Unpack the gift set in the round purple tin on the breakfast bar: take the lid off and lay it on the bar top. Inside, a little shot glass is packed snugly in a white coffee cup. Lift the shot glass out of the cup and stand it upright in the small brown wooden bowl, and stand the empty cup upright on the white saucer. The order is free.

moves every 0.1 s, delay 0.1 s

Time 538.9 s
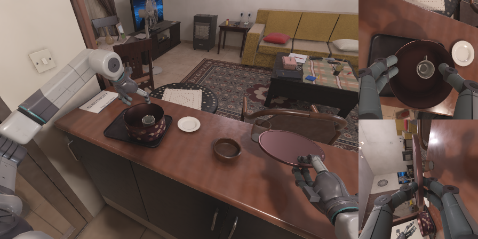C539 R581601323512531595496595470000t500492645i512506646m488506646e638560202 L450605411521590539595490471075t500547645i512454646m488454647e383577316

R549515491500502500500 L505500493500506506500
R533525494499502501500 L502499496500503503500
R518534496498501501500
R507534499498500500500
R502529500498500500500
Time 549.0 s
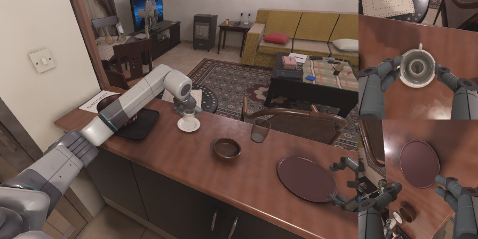C539 R600610314509581558486558420060t500461646i512539647m488539647e638545196 L505621411519586547593500463046t500532645i512468646m488469647e419591329

L499498499500499500500
hold
L499503499
L499511499
L499515499
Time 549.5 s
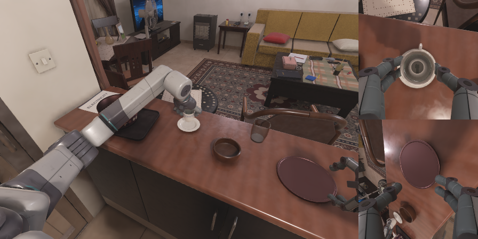C539 R600610314509581558486558420060t500461646i512539647m488539647e638545196 L505623411518586547593500464046t500532645i512468646m488469647e419591329

L499513499
L499510499
L499508499500499500500
L500505499
hold
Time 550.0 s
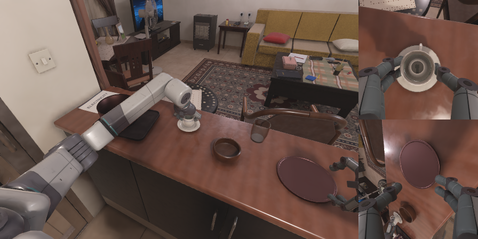C539 R600610314509581558486558420060t500461646i512539647m488539647e638545196 L504630411518586547593500464046t500532645i512468646m488469647e419593328

L499499499
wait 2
Lt500493499i500505499m500506499
Lt500499500i500500501m500501500
Lt500501500i500499500m500499500
Lt500501500i500498500m500498500
Lt500502500i500498500m500498500
Lt500503500i500497500m500497500
Lt500509500i500492500m500492500
Lt500508500i500493500
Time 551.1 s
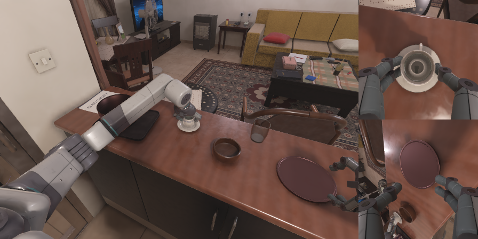C539 R600610314509581558486558420060t500461646i512539647m488539647e638545196 L504630411518586547593500464052t500535645i512466647m488466647e419594328

Lm500494500
Lt500502500
hold
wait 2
L500497499
hold
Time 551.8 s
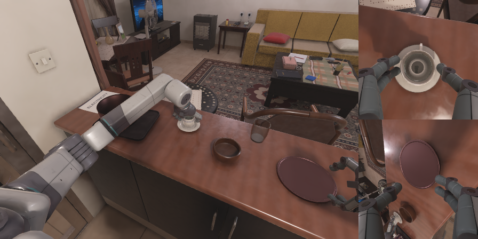C539 R600610314509581558486558420060t500461646i512539647m488539647e638545196 L504630411518586547593500465067t500543645i512459647m488459647e419594328

hold
L499495499
L499489499499500500500
L499486500497500501500
L500488500494500503500
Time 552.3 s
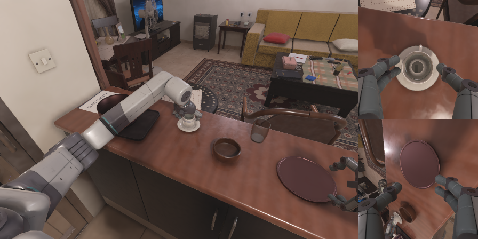C539 R600610314509581558486558420060t500461646i512539647m488539647e638545196 L504627411517587546593500465067t500543645i512459647m488459647e419593328

L500492501490500505500
L500493502486500506500
L501494502484501506500
L501494501483501507500
L501494501484500507500
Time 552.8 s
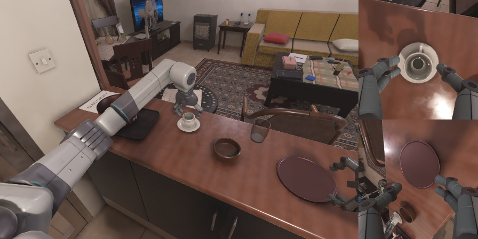C539 R600610314509581558486558420060t500461646i512539647m488539647e638545196 L504624412509597524593501464067t500543645i512459647m488459647e430586334

L500494501486500506500
L500495500488500505500
L500495499491500504500
L499497499495500502500
hold
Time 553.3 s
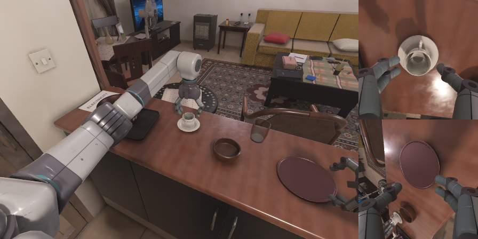C539 R600610314509581558486558420060t500461646i512539647m488539647e638545196 L505622412499600502593502463067t500543645i512459647m488459647e445575338

hold
hold
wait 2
L498499499
hold
L498499499
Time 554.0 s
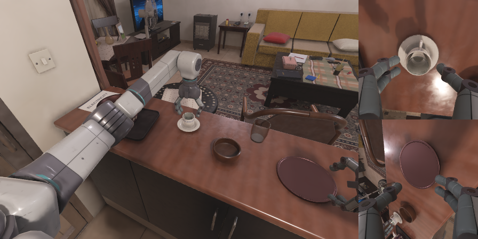C539 R600610314509581558486558420060t500461646i512539647m488539647e638545196 L504622412499600501593502463067t500543645i512459647m488459647e446574338

hold
L499499499
Lt500497500i500503500m500503500
L499498498t500491500i500508500m500508500
L499498496501500501500t500498500i500501500m500501500
Lt500494500i500505500m500505500
L499499498i500504500m500504500
